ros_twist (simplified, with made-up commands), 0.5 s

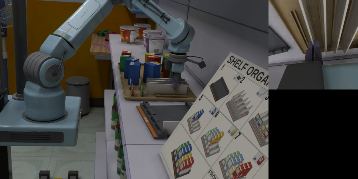R 538 -19 48, 0 0 -100, 0 100 0, 3. Base. Camera 251 -1193 413, 11 94 -31, 99 -10 6

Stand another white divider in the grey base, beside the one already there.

twist: {linear: {x: -0.002, y: -0.125, z: 0.064}, angular: {x: 0.00, y: 0.00, z: 0.05}}
gripper: {position: 0.000}
cmd_vel: {linear: {x: 0.000, y: 0.000}, angular: {z: 0.000}}
